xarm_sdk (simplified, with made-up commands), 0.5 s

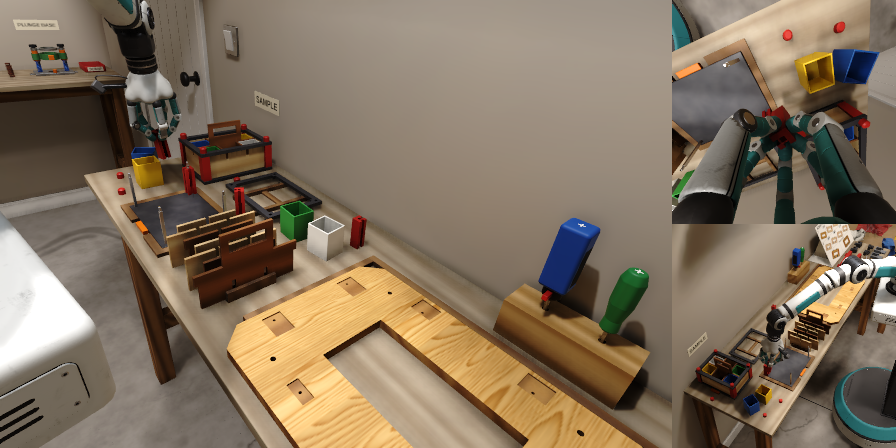R 556 585 166, 12 10 -99, 99 9 13, 16, tips 0 -19 146, 16 -5 146, 7 13 144, -7 13 144, -14 -3 144. Base. Camera 118 -327 484, 68 54 -51, 65 -76 7
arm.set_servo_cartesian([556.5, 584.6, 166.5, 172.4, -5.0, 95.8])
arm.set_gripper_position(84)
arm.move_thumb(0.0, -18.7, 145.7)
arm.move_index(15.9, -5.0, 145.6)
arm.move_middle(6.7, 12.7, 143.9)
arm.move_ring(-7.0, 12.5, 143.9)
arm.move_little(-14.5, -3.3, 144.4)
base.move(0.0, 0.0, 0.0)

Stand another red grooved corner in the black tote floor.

arm.set_servo_cartesian([468.1, 562.2, 174.8, 179.6, -5.0, 82.8])
arm.set_gripper_position(79)
arm.move_thumb(0.0, 12.3, 122.7)
arm.move_index(-22.2, 6.0, 110.6)
arm.move_middle(-2.3, -17.3, 120.9)
arm.move_ring(4.0, -16.7, 121.8)
arm.move_little(20.5, 0.7, 116.4)
